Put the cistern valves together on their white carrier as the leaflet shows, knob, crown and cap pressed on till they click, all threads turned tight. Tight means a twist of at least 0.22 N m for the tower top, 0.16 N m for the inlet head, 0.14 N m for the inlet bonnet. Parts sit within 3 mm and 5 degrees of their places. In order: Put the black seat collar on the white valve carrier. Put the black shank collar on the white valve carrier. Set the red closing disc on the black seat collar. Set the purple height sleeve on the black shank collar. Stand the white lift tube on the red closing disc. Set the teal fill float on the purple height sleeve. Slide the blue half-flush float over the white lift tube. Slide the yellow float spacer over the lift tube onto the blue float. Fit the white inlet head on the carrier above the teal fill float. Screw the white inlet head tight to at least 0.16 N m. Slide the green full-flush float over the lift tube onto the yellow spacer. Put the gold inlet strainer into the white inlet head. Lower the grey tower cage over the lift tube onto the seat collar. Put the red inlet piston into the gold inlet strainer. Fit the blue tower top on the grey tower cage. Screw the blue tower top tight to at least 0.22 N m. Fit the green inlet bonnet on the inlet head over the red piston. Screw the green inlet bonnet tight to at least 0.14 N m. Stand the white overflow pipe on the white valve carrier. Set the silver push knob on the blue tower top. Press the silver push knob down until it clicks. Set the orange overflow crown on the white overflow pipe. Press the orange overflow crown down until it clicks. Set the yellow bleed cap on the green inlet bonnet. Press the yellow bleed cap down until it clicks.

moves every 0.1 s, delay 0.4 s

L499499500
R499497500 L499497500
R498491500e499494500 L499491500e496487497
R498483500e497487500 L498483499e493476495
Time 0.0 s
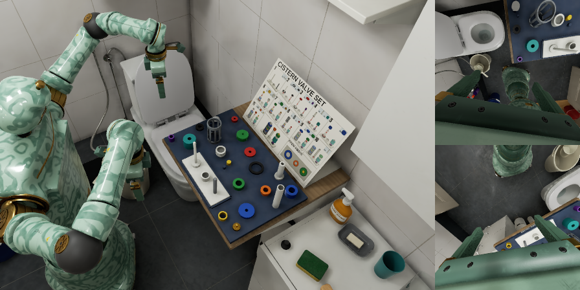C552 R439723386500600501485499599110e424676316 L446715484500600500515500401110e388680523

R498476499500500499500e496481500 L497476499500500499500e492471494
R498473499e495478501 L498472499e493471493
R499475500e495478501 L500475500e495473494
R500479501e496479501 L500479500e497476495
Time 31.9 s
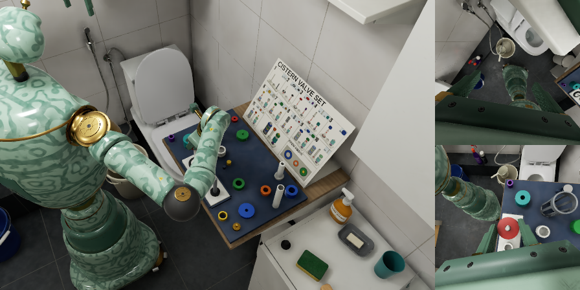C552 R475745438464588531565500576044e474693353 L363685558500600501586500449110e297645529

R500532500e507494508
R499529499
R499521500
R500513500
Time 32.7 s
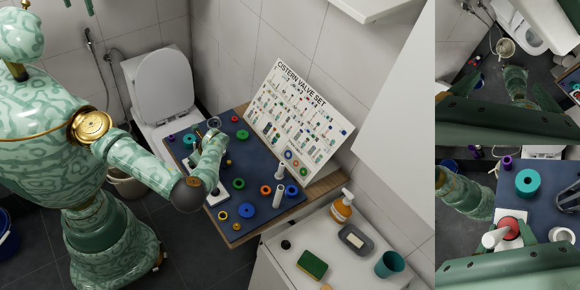C552 R475770438464588531565499576044e478691358 L363685558500600501586500449110e297645529

R500500500500500500511
hold
R499498500
R499489500499503499500
R499479501497507497500
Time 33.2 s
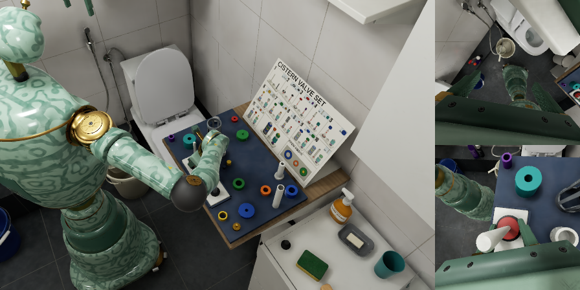C552 R475771438464588531565499576044e478691359 L363685558500600501586500449110e297645529

R498469502496511495500
R496462504495513495494
R492461508494515495500
R489465513493515495490
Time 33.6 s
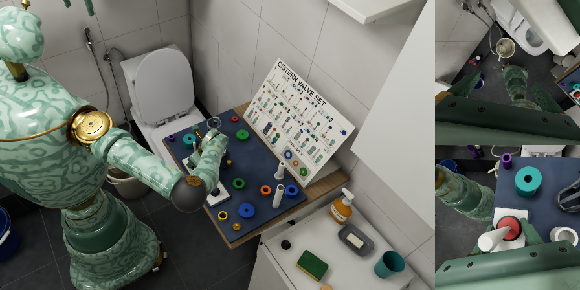C552 R475770438465588531565500576055e477691358 L363685558500600501586500449110e297645529

R483472520492515495500
R478481526492515495496
R475493530492516496500
R475504530492516497500
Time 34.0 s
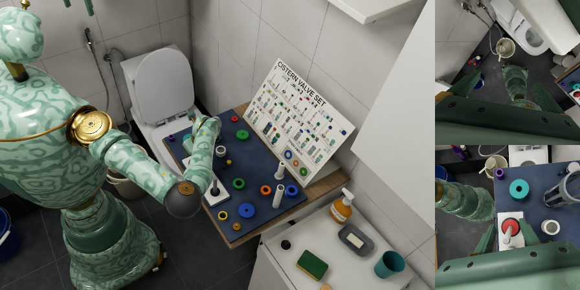C552 R474755440477593530579500562049e475691354 L363685558500600501586500449110e297645529

R475513529492516497500
R476519527492516497500
R479524525492516498500e511495563
R481528522492516498497e505500561
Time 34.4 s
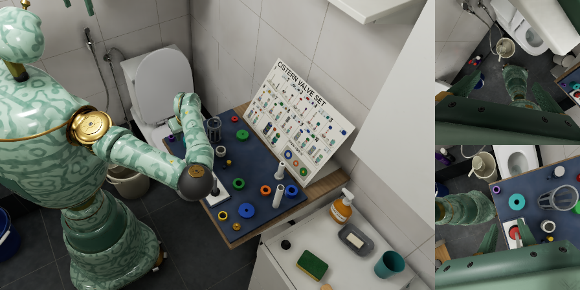C552 R466746451490597523590500543041e484687368 L363685558500600501586500449110e297645529

R485529518493515498500
R487530514493514499500
R492524508495510500500
R496517504497507500500
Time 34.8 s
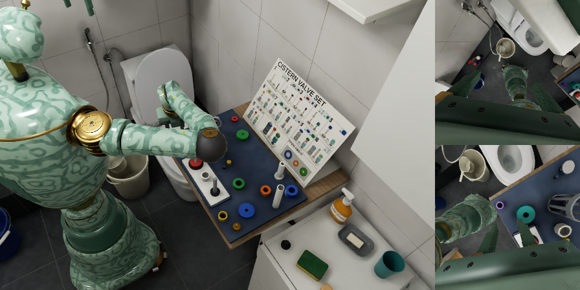C552 R456754463497599512598500522041e491684395 L363685558500600501586500449110e297645529

R499508501
hold
R499499499500500500500
hold
